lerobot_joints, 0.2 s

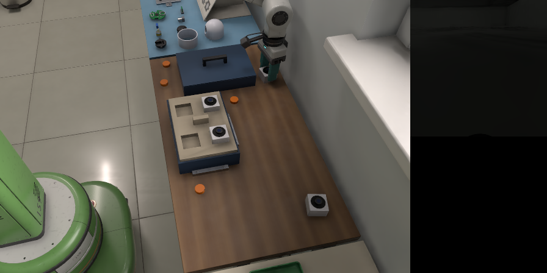R joints -58 57 102 58 -65 -64 -17, 804 162 27, 0 0 -100, 13 -99 0, 45. Torso joints 598. Base. Camera 404 -672 832, 13 61 -78, 97 -24 -2
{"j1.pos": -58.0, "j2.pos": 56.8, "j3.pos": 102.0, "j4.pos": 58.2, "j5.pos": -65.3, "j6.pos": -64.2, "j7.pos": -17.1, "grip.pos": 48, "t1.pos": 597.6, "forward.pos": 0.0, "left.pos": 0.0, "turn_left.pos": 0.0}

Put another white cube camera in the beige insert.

{"j1.pos": -58.5, "j2.pos": 57.3, "j3.pos": 102.0, "j4.pos": 59.6, "j5.pos": -65.3, "j6.pos": -64.9, "j7.pos": -17.7, "grip.pos": 38, "t1.pos": 597.6, "forward.pos": 0.0, "left.pos": 0.0, "turn_left.pos": 0.0}
